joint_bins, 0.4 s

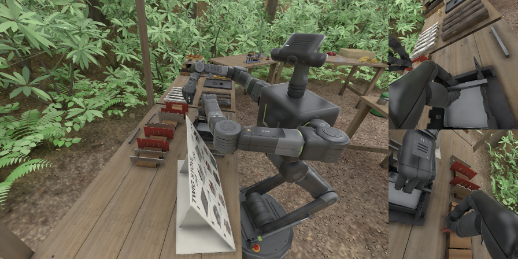R joints 109 93 -91 103 117 -73 -44, 398 -433 142, 0 0 -100, 62 79 0, 0, tips 14 40 124, 23 47 125, 6 50 125, -9 41 61, -22 40 54. L joints 94 -16 -91 79 88 -48 3, 312 -311 74, -7 -7 -100, 5 100 -7, 0, tips 17 -42 123, 24 -50 125, 6 -45 123, -11 -43 56, -22 -42 51. Torso joints 209. Base. Camera 577 596 644, -16 -81 -56, -98 18 4

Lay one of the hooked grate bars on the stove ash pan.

128 128 128 128 128 128 128 0 128 128 128 128 128 128 128 128 128 128 128 128 128 128 128 126 129 129 127 130 129 124 0 128 128 128 128 128 128 128 128 128 128 128 128 128 128 128 128 128 128 128
